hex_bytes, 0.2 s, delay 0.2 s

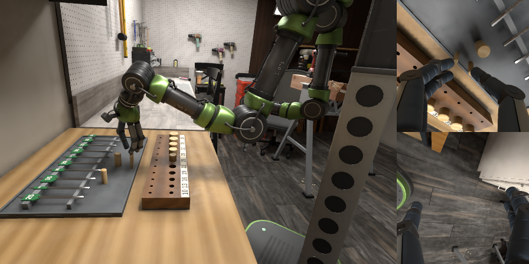R 262 486 1235, -28 93 26, -45 -36 82, 126, tips 0 -75 146, 12 74 147, -12 74 147. L -205 306 675, 3 100 -2, -76 4 65, 26, tips 0 21 145, 12 -22 146, -12 -22 147. Base. Camera 1177, 2 34 94, 100 -6 0

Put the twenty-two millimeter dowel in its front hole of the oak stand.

8047FE7FD80080080000080080080080080080080080080081982280D7FB7F7801C8380080D80C800800800800800800800800800
